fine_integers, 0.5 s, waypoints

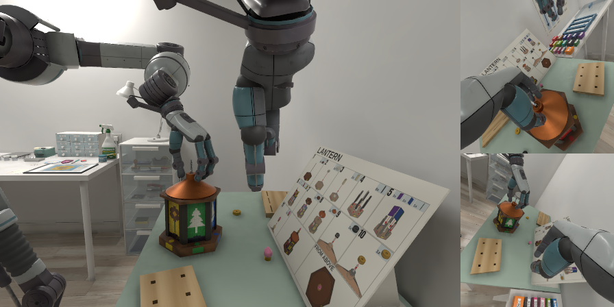R 718 -401 285, 1 0 -100, 26 97 0, 3, tips 22 41 153, 24 75 155, 9 54 93. L 601 -72 197, 2 -1 -100, -87 49 -2, 41, tips 22 -27 153, 34 -88 154, 9 -89 154. Base. Camera 657 -726 371, 7 98 -18, 100 -7 2
71839,-40083,28478,4067,31099,1,344,2164,4099,15292,2388,7542,15517,882,5424,9305,60059,-7228,19739,-15807,27056,-258,4126,2155,-2661,15309,3394,-8779,15436,905,-8875,15411,0,0,0

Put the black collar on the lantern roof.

71870,-40066,28454,4067,31097,-6,366,2139,4014,15296,2400,7605,15505,883,5425,9316,60069,-7157,22263,-15806,27053,-260,4518,2158,-2577,15293,3349,-9023,15429,907,-8983,15414,35,-42,-1
